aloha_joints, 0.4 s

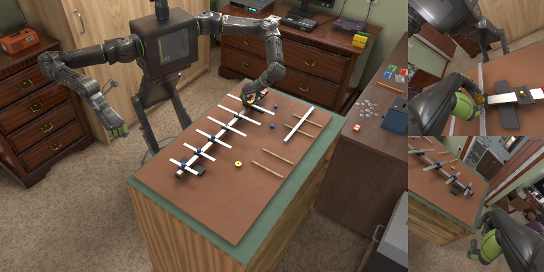R joints 88 107 -85 124 90 -55 3, 351 -420 1013, 0 0 -100, 97 26 0, 15, tips 18 26 107, 17 68 107, 6 43 74, -10 40 66, -21 39 60. L joints 90 45 -100 84 127 -89 -106, 431 212 944, 2 0 -100, 77 64 1, 21, tips 15 -28 124, 24 -66 126, 6 -62 125, -10 -40 66, -21 -39 60. Torso joints 436. Base. Camera 1346 -650 1926, -60 39 -70, 56 83 -3
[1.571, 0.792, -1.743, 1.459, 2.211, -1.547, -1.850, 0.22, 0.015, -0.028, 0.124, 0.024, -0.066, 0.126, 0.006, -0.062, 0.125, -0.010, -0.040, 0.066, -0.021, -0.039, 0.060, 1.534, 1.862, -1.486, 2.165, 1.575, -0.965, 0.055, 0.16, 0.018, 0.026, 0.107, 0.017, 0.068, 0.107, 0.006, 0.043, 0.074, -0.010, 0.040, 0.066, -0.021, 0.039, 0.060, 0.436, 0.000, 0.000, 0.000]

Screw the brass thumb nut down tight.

[1.581, 0.686, -1.760, 1.400, 2.147, -1.725, -2.123, 0.02, 0.019, -0.065, 0.108, 0.021, -0.044, 0.118, 0.006, -0.048, 0.118, -0.010, -0.040, 0.061, -0.020, -0.039, 0.056, 1.536, 1.865, -1.484, 2.170, 1.574, -0.967, 0.057, 0.16, 0.017, 0.025, 0.107, 0.017, 0.068, 0.107, 0.006, 0.043, 0.074, -0.010, 0.040, 0.065, -0.021, 0.039, 0.060, 0.436, 0.000, 0.000, 0.001]
